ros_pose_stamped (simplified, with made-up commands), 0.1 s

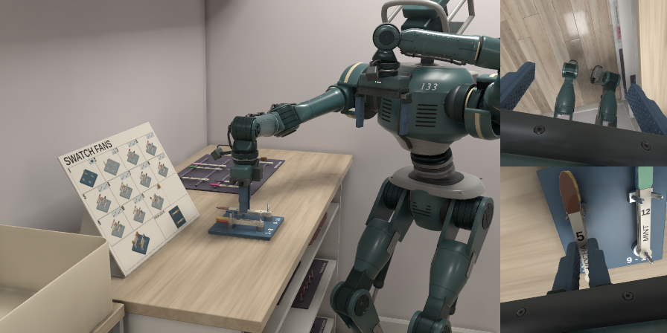R 627 -169 873, 0 0 -100, -89 -46 0, 11. L 459 122 1106, 0 0 -100, 0 -100 0, 110. Base. Camera 1706 894 1399, -69 -67 -26, -70 72 0
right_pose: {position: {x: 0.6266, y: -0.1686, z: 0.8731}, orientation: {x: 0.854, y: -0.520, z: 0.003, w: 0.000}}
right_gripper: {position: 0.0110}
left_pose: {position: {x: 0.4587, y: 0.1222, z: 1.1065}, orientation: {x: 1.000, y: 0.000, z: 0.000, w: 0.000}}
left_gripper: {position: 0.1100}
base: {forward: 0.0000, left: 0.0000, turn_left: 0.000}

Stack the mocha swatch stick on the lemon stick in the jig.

right_pose: {position: {x: 0.6268, y: -0.1685, z: 0.8682}, orientation: {x: 0.854, y: -0.520, z: 0.003, w: 0.000}}
right_gripper: {position: 0.0000}
left_pose: {position: {x: 0.4588, y: 0.1223, z: 1.1065}, orientation: {x: 1.000, y: 0.000, z: 0.000, w: 0.000}}
base: {forward: 0.0000, left: 0.0002, turn_left: 0.000}
